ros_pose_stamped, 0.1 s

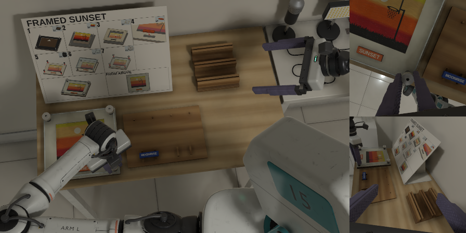R 531 -1 1066, 19 82 -54, 98 -22 0, 128. L 299 412 852, 0 0 -100, 64 -77 0, 25. Base. Camera -64 210 2131, 38 2 -92, 5 -100 0
right_pose: {position: {x: 0.5309, y: -0.0010, z: 1.0659}, orientation: {x: -0.686, y: -0.549, z: -0.373, w: 0.297}}
right_gripper: {position: 0.1276}
left_pose: {position: {x: 0.2987, y: 0.4122, z: 0.8522}, orientation: {x: -0.941, y: -0.338, z: 0.000, w: 0.001}}
left_gripper: {position: 0.0250}
base: {forward: 0.0000, left: 0.0000, turn_left: 0.000}

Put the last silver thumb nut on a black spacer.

right_pose: {position: {x: 0.5306, y: -0.0013, z: 1.0660}, orientation: {x: -0.686, y: -0.549, z: -0.374, w: 0.298}}
left_pose: {position: {x: 0.2986, y: 0.4122, z: 0.8465}, orientation: {x: -0.941, y: -0.338, z: 0.000, w: 0.001}}
left_gripper: {position: 0.0192}
base: {forward: -0.0001, left: 0.0000, turn_left: 0.000}
